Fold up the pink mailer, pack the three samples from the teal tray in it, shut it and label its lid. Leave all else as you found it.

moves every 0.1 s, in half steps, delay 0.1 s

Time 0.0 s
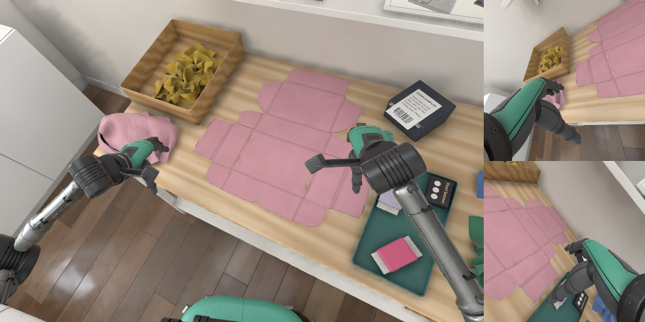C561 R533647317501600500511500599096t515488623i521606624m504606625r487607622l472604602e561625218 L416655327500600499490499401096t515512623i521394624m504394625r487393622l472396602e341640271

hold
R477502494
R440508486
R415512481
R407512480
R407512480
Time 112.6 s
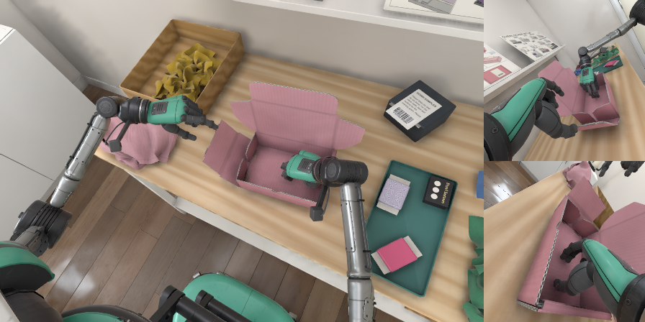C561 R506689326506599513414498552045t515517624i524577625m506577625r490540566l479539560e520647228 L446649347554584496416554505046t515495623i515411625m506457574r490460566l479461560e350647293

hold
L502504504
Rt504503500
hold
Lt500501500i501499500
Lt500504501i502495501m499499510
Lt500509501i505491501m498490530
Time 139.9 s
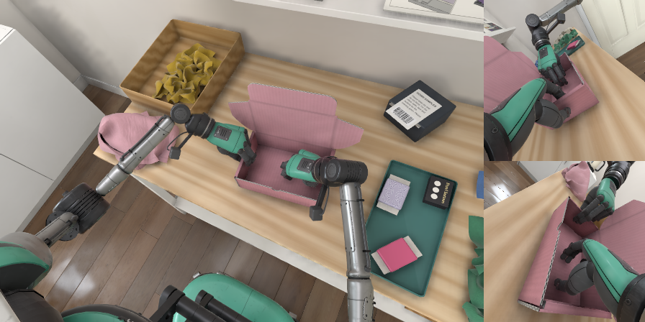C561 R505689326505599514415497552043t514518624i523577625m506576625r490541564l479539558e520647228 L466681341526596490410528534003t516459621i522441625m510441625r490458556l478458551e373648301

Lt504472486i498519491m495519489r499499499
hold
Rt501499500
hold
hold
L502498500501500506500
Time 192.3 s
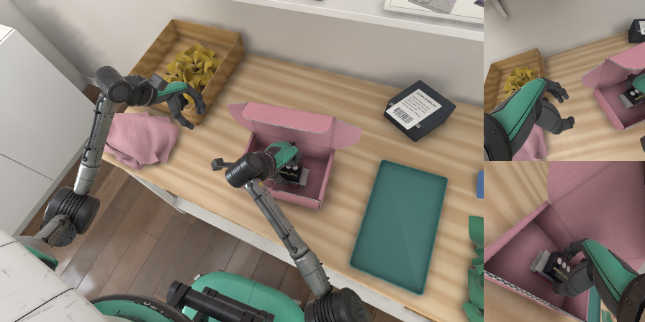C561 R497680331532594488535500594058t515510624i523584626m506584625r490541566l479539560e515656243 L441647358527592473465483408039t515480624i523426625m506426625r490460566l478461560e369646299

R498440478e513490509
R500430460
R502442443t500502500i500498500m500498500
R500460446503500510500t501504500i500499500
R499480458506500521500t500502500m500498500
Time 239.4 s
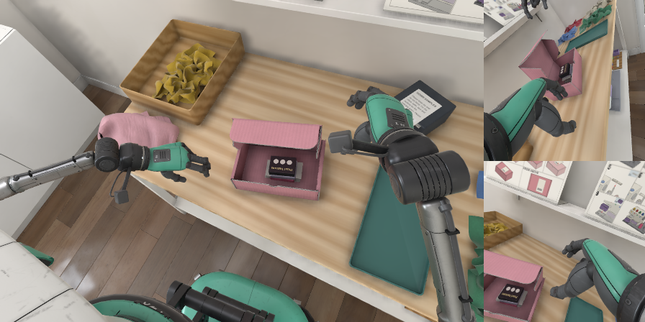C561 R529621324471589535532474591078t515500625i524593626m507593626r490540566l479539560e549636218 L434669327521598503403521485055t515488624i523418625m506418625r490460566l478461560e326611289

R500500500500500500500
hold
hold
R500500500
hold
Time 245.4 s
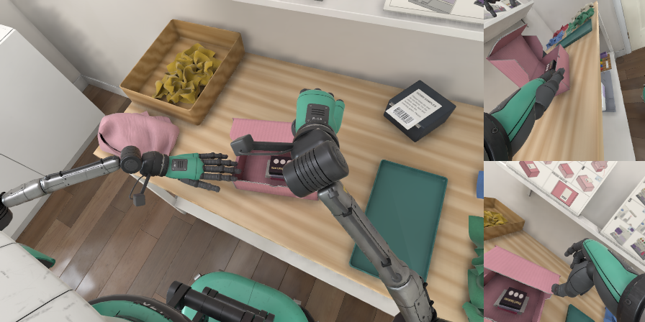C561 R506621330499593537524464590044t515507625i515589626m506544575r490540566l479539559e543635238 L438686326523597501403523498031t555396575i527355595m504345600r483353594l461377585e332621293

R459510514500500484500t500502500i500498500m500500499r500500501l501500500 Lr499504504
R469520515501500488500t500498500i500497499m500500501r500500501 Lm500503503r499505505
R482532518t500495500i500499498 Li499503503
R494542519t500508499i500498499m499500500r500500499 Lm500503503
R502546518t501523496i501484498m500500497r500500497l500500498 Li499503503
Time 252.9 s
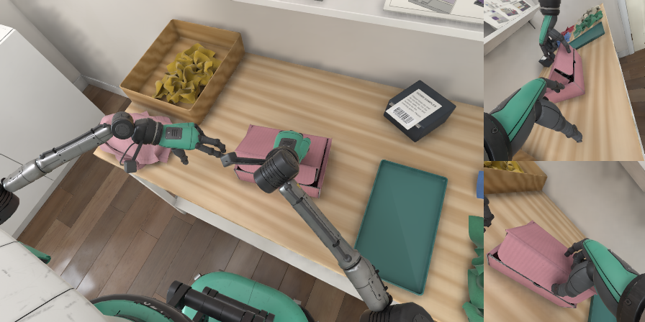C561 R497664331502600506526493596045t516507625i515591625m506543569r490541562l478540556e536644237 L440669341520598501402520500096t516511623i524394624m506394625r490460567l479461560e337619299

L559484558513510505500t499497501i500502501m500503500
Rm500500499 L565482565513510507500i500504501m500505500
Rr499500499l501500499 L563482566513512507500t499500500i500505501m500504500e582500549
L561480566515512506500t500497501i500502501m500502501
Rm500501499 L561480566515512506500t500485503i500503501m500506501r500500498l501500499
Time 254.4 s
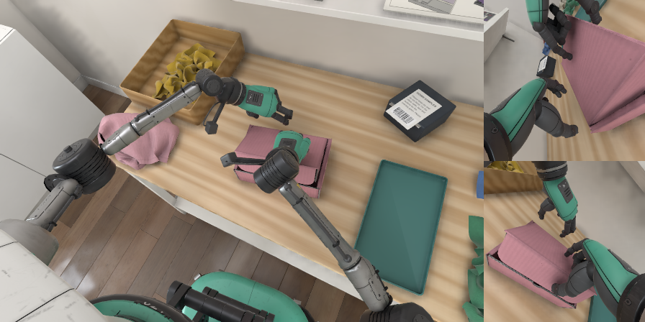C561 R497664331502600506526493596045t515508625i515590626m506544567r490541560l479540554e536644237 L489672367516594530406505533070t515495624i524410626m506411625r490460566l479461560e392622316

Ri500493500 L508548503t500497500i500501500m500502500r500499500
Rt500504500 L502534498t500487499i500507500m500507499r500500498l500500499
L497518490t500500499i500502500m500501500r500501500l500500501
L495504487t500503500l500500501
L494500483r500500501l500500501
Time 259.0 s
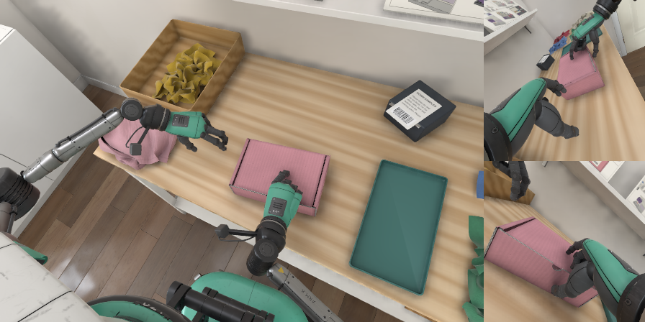C561 R493680315515588544529453584053t515503625i514598624m506544574r490541564l478540558e538650210 L443669348521598498403521509080t515501625i524406626m506406625r490460566l478461560e344623303

Ri502485502r500499501l500500501
Ri503484502r500499501 Lt517492501i500492498m500496501r500500501
Ri503483502r500499501 Lt545466495i501479493m500483500r500500517l500501504
Ri503481502 Lt557439478i502462481m499462493r496473548l497492529
Ri503480502 Lt538421459i502462476m498455484r493421547l487457544
Ri503479502 Lt500425455m498461479r493402517l480422524
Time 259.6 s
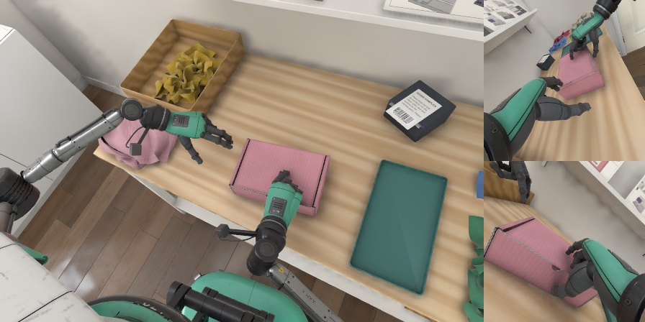C561 R493679315515588545529453583052t515503625i515596624m506544574r490540566l478540559e538650210 L443669348521598498403521509061t575446607i526370610m505370620r486436614l476453590e344623303

Ri503478502 Lt484452469i501489490m499478484r496424488l482426498
Ri503478502 Lt483477485i501494494m500489490
Ri502477501 Lt490493497r500490491l500486489
R500518498i502476501 L500500500t494497499r500494493l501495495
R500506498i502476501 L496500484r500495495
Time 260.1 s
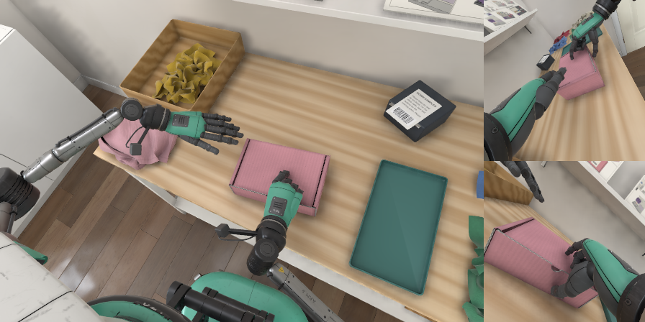C561 R493679315515588545529453583051t515503625i515595625m506544574r490540566l478540559e538650210 L443669348521598498403521509030t557397575i527356597m504347602r483358600l459378587e344623303

R500490496t500501500i502485501 L492500467500502500500
R499468494t500502500i501493501 L489500457l501500500
R501448492t500511500i500490500m500500498r500500498l501500499 L489498459500504500500
R508432497m500500497r500500497l501500498 L493498473l500501500
R516434502500502498500t501510500m500500497l500500497e518480516
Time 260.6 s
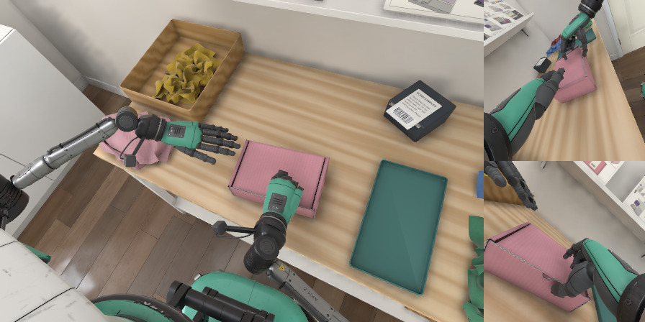C561 R493669314514590542529456585037t515510625i516580626m506544573r490540564l479540558e540648212 L441669339521598498403521511030t555396575i527356597m504347602r482355597l461380589e338621299

R540452518507512493500t500500499i499504499m500500502r500500502l500499501e512486517 Ll500501500
R566472533513522489500t500499500i500502500r500500502l500500502 Ll499496495
R581488545517530486500l500500502
R590496551519532486500t500502500i500497500r500500501
R592500552520532484500t500504500i500496500m500500499
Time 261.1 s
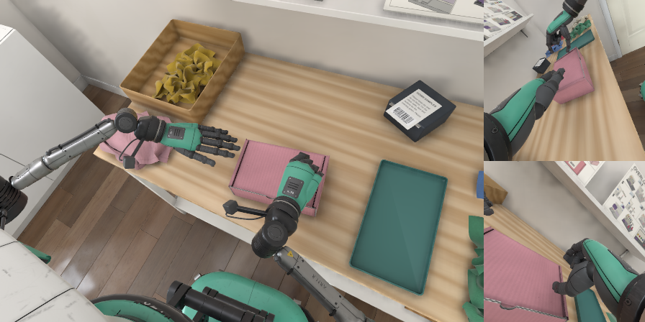C561 R511662323531583547540444573035t515512625i515581626m506544575r490540566l478539559e540647216 L441669339521598498403521511030t555396575i527356597m504347602r482355597l461379588e339621299

R592500554520530484500t501514498i501488498m500500497r500501498l501500498e491504525
R592500554520530484500t500504500i500497500m500500499r500501500l501500500e490504533 Ll500501501
R592500554520532484500t500509499i500491499r500500499e486506538 Ll500498497
R592502554520532484500t499499501i499501501m500500502r500500501
R593500556520530484500t500505499i500494499m500500501
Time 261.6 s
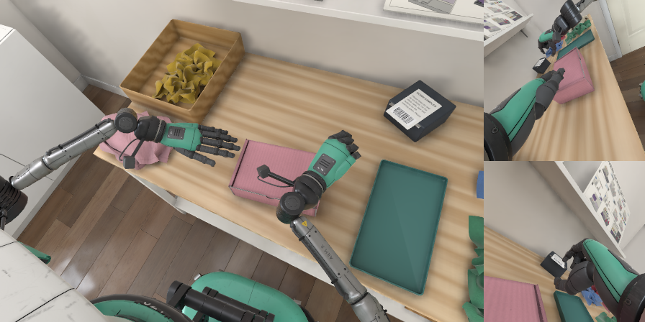C561 R536661337555568548548427549020t515522624i515571625m506544573r490540565l479539559e537649225 L441669339521598498403521511030t555396575i527356597m504347602r482355597l461380589e339621299

R590504555520530484500t501514497i502486497m500500498r500500498l500500498
R586510553519530486500t500501500i500499500m500500501r500500501l500500501
R575526546513520491500t500503500i500497500m500500499r500500499l500500499
R562540537508508495500t499494502i498506502m500500502r500500501l500500501
R554552532502502498500e489492531 L500500498
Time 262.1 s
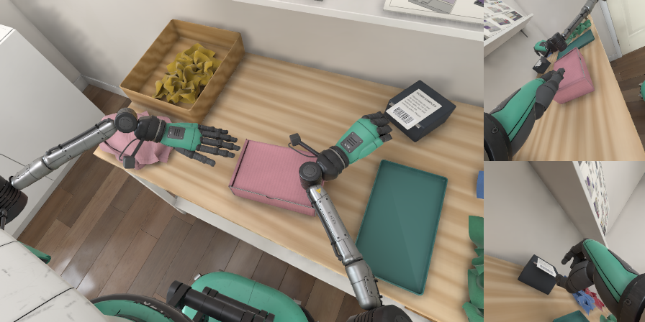C561 R558666349570556544548417530013t515527624i516566625m506543573r490540565l479539559e530650237 L441669339521598498403521511030t555396575i527356597m504347602r482355597l461379588e339621299

R545554529r500500501e489492531
R528538517i500501500e492494521
hold
hold
hold
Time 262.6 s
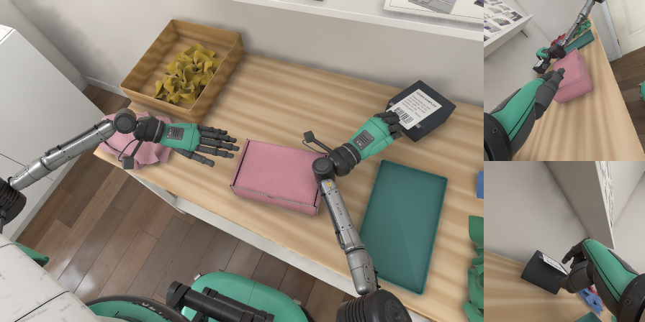C561 R563672353571556544548417529017t515524624i515569625m506543574r490540566l479539559e529648242 L440669339521598498403521511030t555396575i527356597m504347602r482355597l461379588e338621299

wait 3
R502512498
hold
L502498502
hold
hold
R506508499493500509500t500501500i500499500
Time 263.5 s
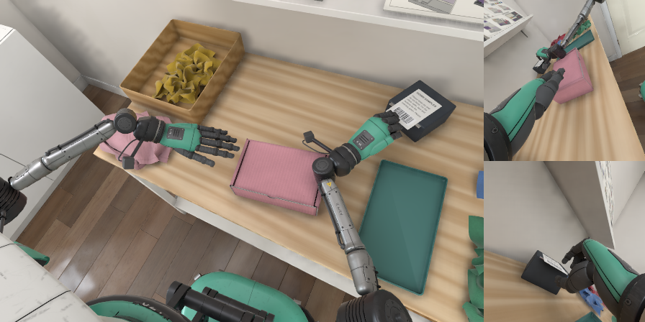C561 R563672353570556544548417529017t515524624i515569625m506543574r490540566l479539559e529648242 L441669339521598498403521511030t555396575i527356597m504347602r482355597l461379588e339621299

R508504503488500517500t500503500i500498500
R517494510490500515500t500505499i500496499m500500499r500500499
R520494514t500502500i500498500m499500500r499500500
R524498514t500503499i500497499m500500499r500500499
R524502516t500504499i500495499m500500497r500500498l500500498
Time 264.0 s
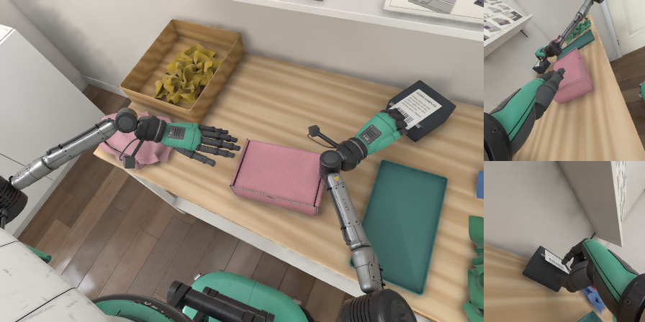C561 R567673355565564540555423534012t515528624i515566625m506543574r490540566l479539559e530646243 L441669339521598498403521511030t555396575i527356597m504347602r482355597l461379588e338621299

R526502515t500499500i499500500m500500501r500500501l500500501
R524502514t500502500i500498500m500501500r500500499l501500500
R517500508t500499501i500501501m500500502r500500502l500500501
Rt500501500i500498500r500500501
R500500500t501506499i501494499m500500498r500500498l500500498
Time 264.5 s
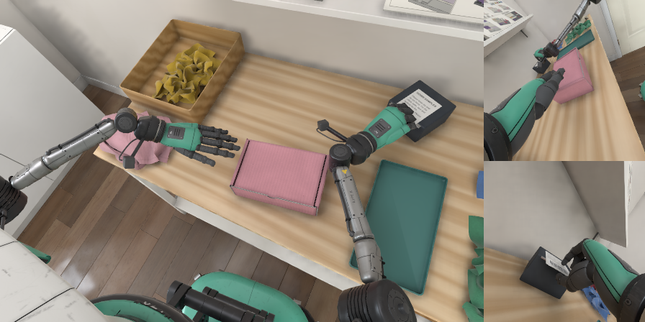C561 R572673358565564540555424534009t515529624i515564625m506543574r490540566l479539559e529645246 L441669339521598498403521511030t555396575i527356597m504347602r482355597l461379588e338621299

Rt500501500i500499500m500500501r500501500l501500500
Rt500505499i500496499m500500499r500500498l501500499
Rt500501501i500499501m500500502r500500502l500500502
Rt500502501i500497501l500500501
Rt499502501i500498501r500500501
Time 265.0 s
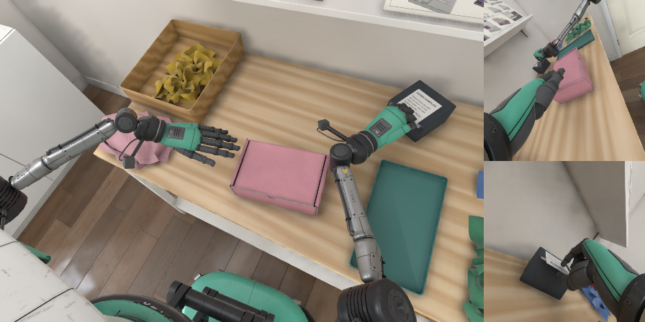C561 R572673358565564540555423534003t515534624i516560625m506543574r490540565l479539559e529645246 L441669339521598498403521511030t555396575i527356597m504347602r482355597l461379588e338621299

Rt499504500i500495500
Rt500505500i501494500
Rt500505500i501494500
Rt500505500
Rt501503499i501495498
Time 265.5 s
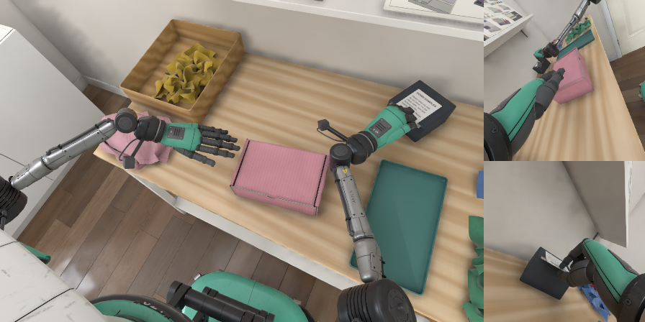C561 R572673358565564540555423534000t515538625i516556627m506543574r490540566l479539560e529645246 L441669339521598498403521511030t555396575i527356597m504347602r482355597l461379588e338621299

Rt501506497i501491496m500500497r500500498l500500498
Rr500500497
Rt500507498i501490497m500500497l501500497
Rm500500497r500500497
R498500498m500500497r500500497l501501498
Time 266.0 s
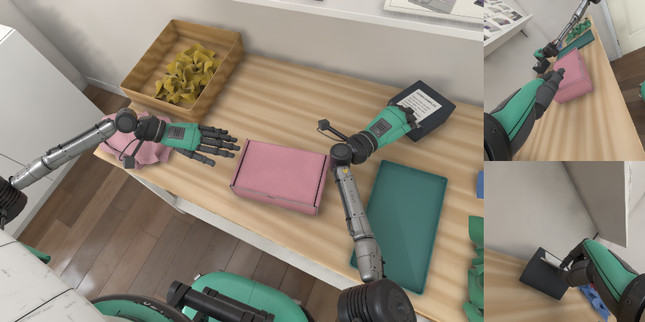C561 R572673358565564540554423534000t515540624i516555626m506544571r490540563l479539557e529645246 L441669339521598498403521511030t555396575i527356597m504347602r482355597l461379588e338621299

R498492498i502490497m500500497l500500498
R496484498m500500497r500500497l500500498
R494476497
R489470493m500500497r500501498l500501498
R485460490
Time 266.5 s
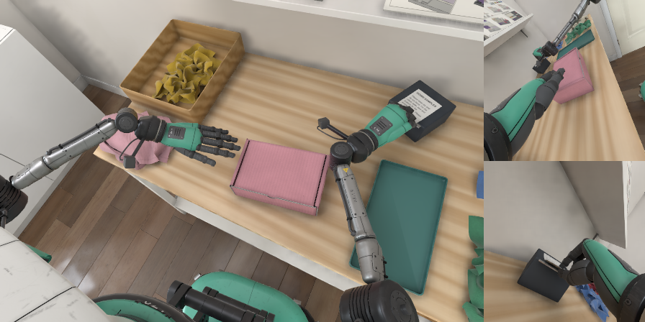C561 R572670358565564540555424534000t515541624i517552626m506544567r490540559l479540554e530645245 L441669339521598497403521511030t555396575i527356597m504347602r482355597l461379588e339621299

R480452486
R476448486t501506498m500501499r499501499l500501499
R476448484
R476448484e515494488
R478452484e515492492
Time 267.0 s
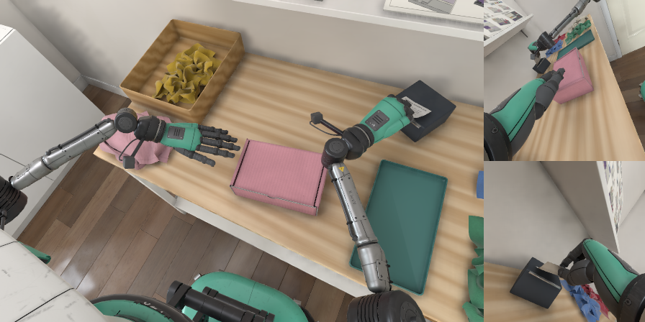C561 R566658354565564540555424534000t515541624i517552626m506544565r490542558l478541552e534644241 L441669339521598498403521511030t555396575i527356597m504347602r482355597l461379588e338621299

R487468491
hold
hold
hold
R487478491507500491500
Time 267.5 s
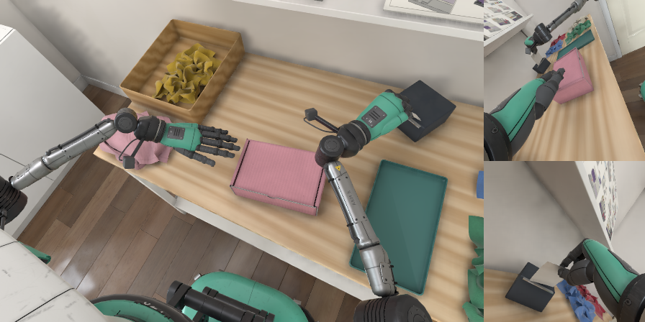C561 R564652353565564540555423534000t515541624i517552626m506545565r490542558l478541552e535644241 L441669339521598498403521511030t555396575i527356597m504347602r482355597l461379588e338621299

R474458481512498483500
R460464466512486483500
R453482455511474489500
R446496448507466493500
R444500444508464495500e541484417
